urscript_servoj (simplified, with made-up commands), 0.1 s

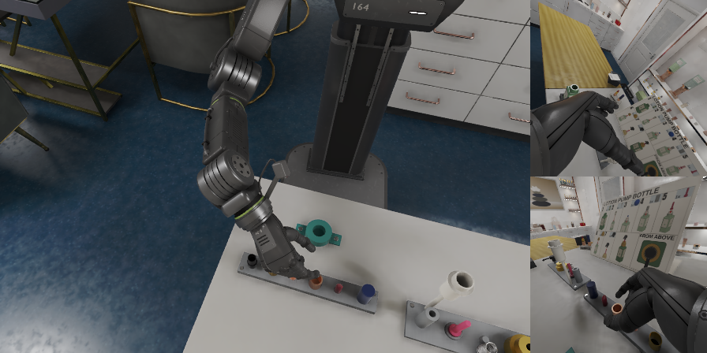R joints 42 20 -25 69 73 -60 8, 637 -85 70, -16 70 -70, 96 27 5, 20, tips 13 17 105, 13 62 105, 6 37 63, -8 34 56, -18 33 50. L joints 145 61 -121 128 -119 69 -6, 534 215 406, 79 -53 -32, -42 -84 36, 81, tips 13 10 103, 18 -89 104, 3 -89 105, -11 -90 102, -24 -88 86. Torso joints 731. Base. Camera 882 -117 640, -57 -11 -81, -20 98 0
right: servoj([0.7409, 0.3454, -0.4424, 1.2006, 1.2759, -1.0538, 0.1328])
right: rq_move(193)
right: set_thumb([0.013, 0.017, 0.105])
right: set_index([0.013, 0.062, 0.105])
right: set_middle([0.006, 0.037, 0.063])
right: set_ring([-0.008, 0.034, 0.056])
right: set_little([-0.018, 0.033, 0.050])
left: servoj([2.5297, 1.0575, -2.1087, 2.2384, -2.0762, 1.2023, -0.1068])
left: rq_move(0)
left: set_thumb([0.013, 0.010, 0.103])
left: set_index([0.018, -0.089, 0.104])
left: set_middle([0.003, -0.089, 0.105])
left: set_ring([-0.011, -0.090, 0.102])
left: set_little([-0.024, -0.088, 0.086])
set_torso([0.731])
set_base([0.000, 0.000, 0.0000])

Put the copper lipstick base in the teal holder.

right: servoj([0.8164, 0.3097, -0.4905, 1.0968, 1.2567, -1.1024, 0.0938])
right: set_ring([-0.009, 0.034, 0.055])
right: set_little([-0.018, 0.033, 0.051])
left: servoj([2.5306, 1.0583, -2.1081, 2.2396, -2.0755, 1.2022, -0.1072])
